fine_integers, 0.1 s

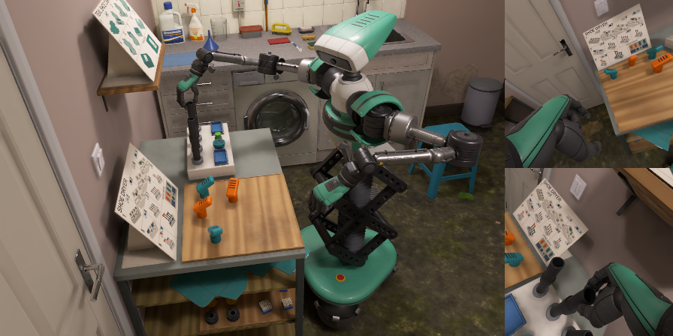R 641 -311 299, 1 3 -100, 96 27 2, 22, tips 17 25 124, 19 65 126, 4 60 126, -12 54 122, -28 56 109. L 336 421 231, 1 -20 -98, -100 -3 0, 29, tips 15 -16 125, 15 -77 126, 7 -44 74, -10 -41 66, -21 -39 59. Base. Camera 766 1347 1118, -18 -79 -58, -96 27 -6
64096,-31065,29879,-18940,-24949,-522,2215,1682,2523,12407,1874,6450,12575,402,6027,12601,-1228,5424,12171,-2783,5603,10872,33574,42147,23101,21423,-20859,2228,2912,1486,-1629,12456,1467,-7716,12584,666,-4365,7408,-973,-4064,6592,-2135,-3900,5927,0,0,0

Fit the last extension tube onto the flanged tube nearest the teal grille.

64116,-31059,29444,-18987,-24911,-563,719,1710,6535,10703,1985,3739,11439,493,4517,11874,-1229,5416,12172,-2776,5598,10873,33569,42153,23123,21422,-20857,2227,2941,1495,-1632,12457,1468,-7718,12582,667,-4367,7420,-975,-4066,6603,-2152,-3895,5859,-5,0,-6
